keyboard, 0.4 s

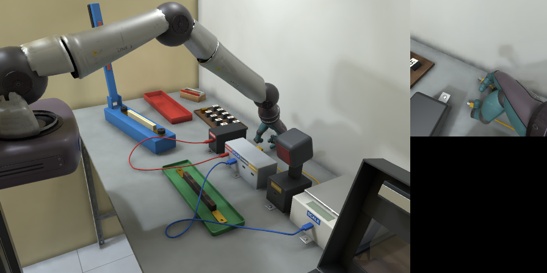R 203 556 1033, -31 93 19, 87 20 45, 28, tips 18 28 106, 18 66 108, 4 76 126, -10 40 66, -21 39 59. Base. Camera 583, 0 46 89, 100 0 0

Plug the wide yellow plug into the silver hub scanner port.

> a6 r13 s30 i5 q8 l8 x1 middle -1 -4 0
